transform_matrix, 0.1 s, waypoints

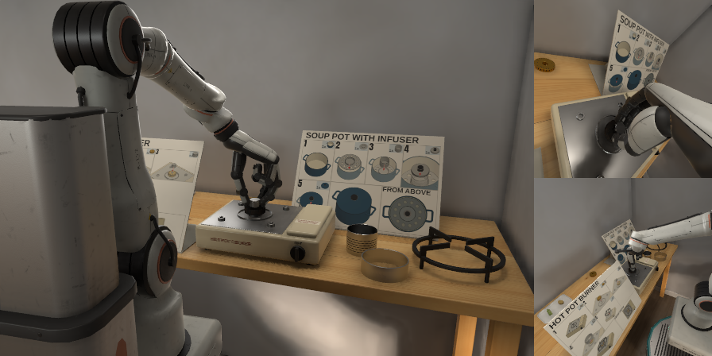R 502 -97 120, -1 0 -100, 54 -84 -1, 21, tips 21 42 177, 34 86 178, 8 84 179, -15 60 80, -31 60 73. Base. Camera -534 -368 451, 94 22 -25, 22 -97 0
matrix: 0.838 0.545 -0.010 0.502 0.545 -0.838 0.001 -0.097 -0.008 -0.006 -1.000 0.120; gripper: 0.021; thumb: 0.021 0.042 0.177; index: 0.034 0.086 0.178; middle: 0.008 0.084 0.179; ring: -0.015 0.060 0.080; little: -0.031 0.060 0.073
base: 0.000 0.000 0.000

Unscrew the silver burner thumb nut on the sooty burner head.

matrix: 0.883 0.470 0.002 0.501 0.470 -0.883 0.006 -0.097 0.004 -0.005 -1.000 0.121; gripper: 0.024; thumb: 0.021 0.041 0.177; index: 0.034 0.088 0.178; middle: 0.008 0.086 0.179; ring: -0.015 0.061 0.079
base: -0.001 0.000 0.000
